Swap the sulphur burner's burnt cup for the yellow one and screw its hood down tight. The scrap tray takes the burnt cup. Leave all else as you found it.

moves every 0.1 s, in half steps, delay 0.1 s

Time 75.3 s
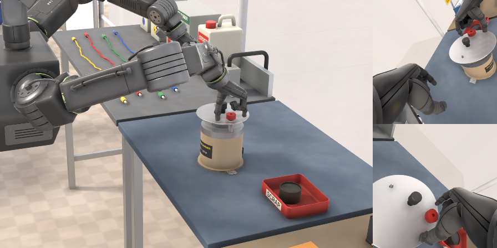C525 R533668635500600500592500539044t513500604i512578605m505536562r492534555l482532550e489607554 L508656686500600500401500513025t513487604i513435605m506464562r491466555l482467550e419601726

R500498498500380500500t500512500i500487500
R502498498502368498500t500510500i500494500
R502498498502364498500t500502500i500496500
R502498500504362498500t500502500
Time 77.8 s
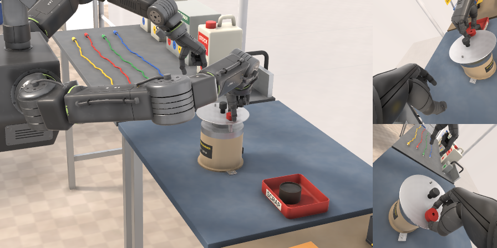C525 R533668635500600499509501600008t507525603i514556605m505537558r492534552l482533547e493623550 L507656686500600500401500513025t513487604i513435605m506464562r491466555l482467550e419601726

R498498498502536500500
R496498498502532500500i504475489m500500498r500500498l500500498
R494496498500530500500m500500498r500500498l500500498e492476497
R494496500500540500500
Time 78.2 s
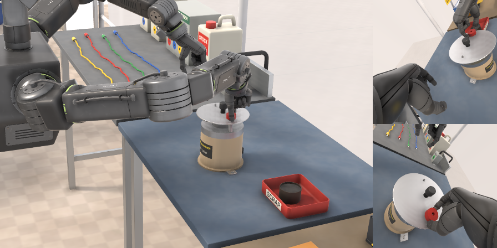C525 R534668635500600500531500595008t510525603i512555605m505537554r492534549l482534544e491619547 L508656686500600500401500513025t513487604i513435605m506464562r491466555l482467550e419601726

R494496500500558500500
R494496500500576500500
R494496500500586500500t510524490m500501499r500501499l500501499
R494496500500576498500
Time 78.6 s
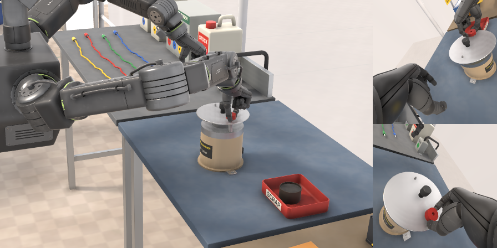C525 R534668634499600500563501578008t509525603i512555605m505537553r492534548l482534543e489612548 L508656686500600500401500513025t513487604i513435605m506464562r491466555l482467550e419601726

R496496502502550498500e495468522
R496496502
Rt512525490i505476490r499501500
hold
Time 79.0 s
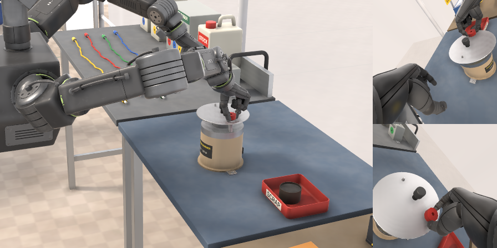C525 R534668634500600501577500563009t509525603i513555605m505538553r492534547l482535543e488608550 L508656686500600500401500513025t513487604i513435605m506464562r491466555l482467550e419601726

hold
R494496502498510500500
R494498502498520500500
R494498502498528500500t513525489r500501499
R494496502500530500500
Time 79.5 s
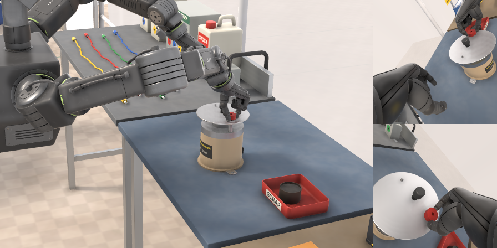C525 R534668634500600500581500559009t509525603i512555605m505538553r491535547l482535543e488607551 L508656686500600500401500513025t513487604i513435605m506464562r491466555l482467550e419601726

hold
hold
R496496504500506500500
hold
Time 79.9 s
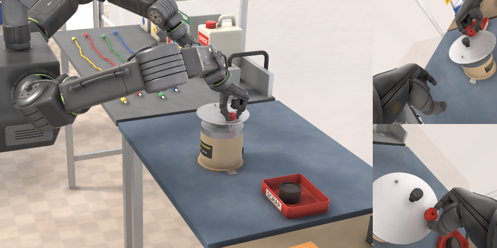C525 R534668634500600500587500550009t509525603i512555605m505538553r491536547l482535543e488606552 L508656686500600500401500513025t513487604i513435605m506464562r491466555l482467550e419601726

Rt515525489
hold
Rt508513496i502488496
R494496504t499500500i500500501
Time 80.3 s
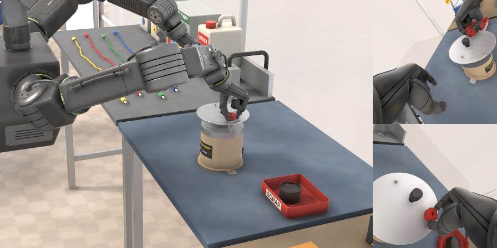C525 R534668634500600500587500549009t509525603i513555605m505538553r491536547l482535543e488606552 L508656686500600500401500513025t513487604i513435605m506464562r491466555l482467550e419601726

R494494504t500499500i500501500
Rt501499500i500501500
R496486502t502499500i500501499
R498468500500502500500t501498500i500502500
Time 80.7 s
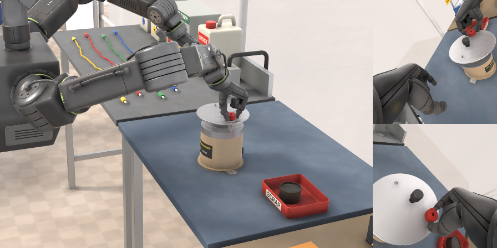C525 R533668634500600500587500549013t508522604i512558605m505538553r491536547l482535543e488606553 L508656687500600500401500513025t513487604i513435605m506464562r491466555l482467550e419601726

R495444490t502490500i500509500m500499504r500499503l500500502
R486422473500504500500t503482500i500515500m500498506l500499503e477470476
R471418448500506500500m500499507r500498506l501498505
R455430417500506500500t502491500m500500505l500499503
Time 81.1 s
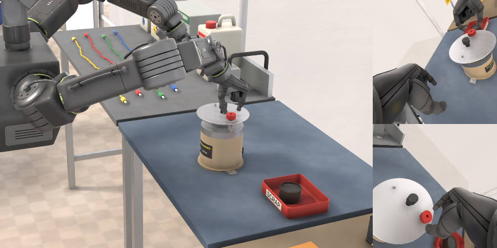C525 R533661633500600500588500548024t510514604i512565605m505537556r491535549l482535544e486604551 L508656687500600500401500513025t513487604i513435605m506464562r491466555l482467550e419601726

R445448396500506500500i500502500m500500504r500500503l500500503
R441462388t501500501r500500503l500500502
R446472400500504500500m500500502r500500502
R457480421e459520429
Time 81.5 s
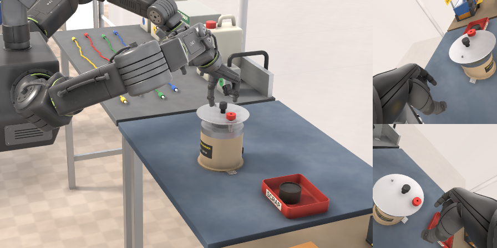C525 R524650616501600501589499545037t512505604i512573605m505536562r492534554l482533548e477604532 L508656686500600500401500513025t513487604i513435605m506464562r491466555l482467550e419601726

R469488448498502502500r500500501l500500501
R482492471498502502500
hold
hold
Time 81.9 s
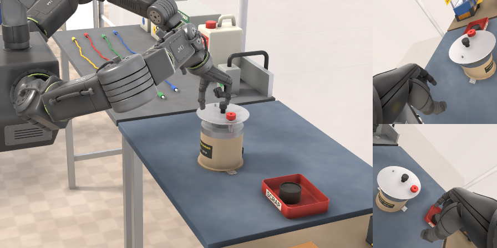C525 R520648608500600500590500544037t513505605i512573605m505536562r492534555l482533550e473605525 L508656686500600500401500513025t513487604i513435605m506464562r491466555l482467550e419601726

hold
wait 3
R496496502
R494496502
hold
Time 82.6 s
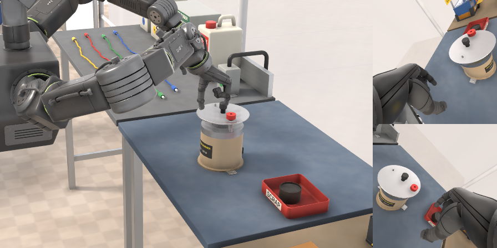C525 R520648608500600500590500544037t513505605i512573605m505536562r492534555l482533550e473605525 L508656686500600500401500513025t513487604i513435605m506464562r491466555l482467550e419601726

hold
hold
hold
hold
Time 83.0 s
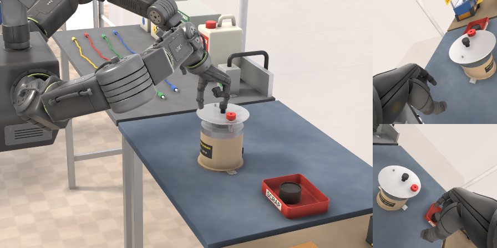C525 R520648608500600500590500544037t513505605i512573605m505536562r492534555l482533550e473605525 L508656686500600500401500513025t513487604i513435605m506464562r491466555l482467550e419601726

hold
hold
hold
hold
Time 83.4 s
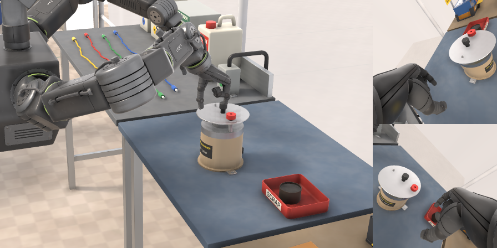C525 R520648608500600500590500544037t513505605i512573605m505536562r492534555l482533550e473605525 L508656686500600500401500513025t513487604i513435605m506464562r491466555l482467550e419601726

done
